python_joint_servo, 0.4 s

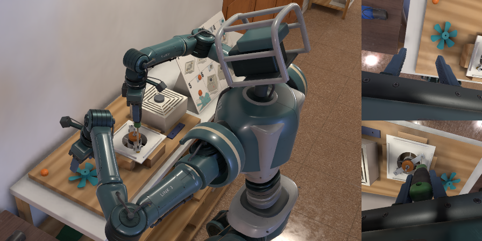R joints 102 -6 -82 77 -79 100 -127, 394 114 242, -1 -2 -100, -52 85 -1, 31. L joints 72 88 -53 126 -94 89 41, 390 375 225, 37 2 -93, 6 -100 0, 60. Torso joints 418. Base. Camera -382 1054 1220, 42 -65 -63, -81 -58 6
right.servo_j([1.783, -0.110, -1.437, 1.338, -1.379, 1.741, -2.211])
right.gripper.move(0.031)
left.servo_j([1.254, 1.543, -0.930, 2.207, -1.635, 1.548, 0.720])
left.gripper.move(0.060)
torso.move(0.418)
base.move(0.000, 0.000, 0.000)

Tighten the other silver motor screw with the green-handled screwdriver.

right.servo_j([1.809, -0.098, -1.481, 1.346, -1.340, 1.702, -1.464])
right.gripper.move(0.025)
left.servo_j([1.255, 1.540, -0.929, 2.205, -1.634, 1.552, 0.720])
torso.move(0.417)
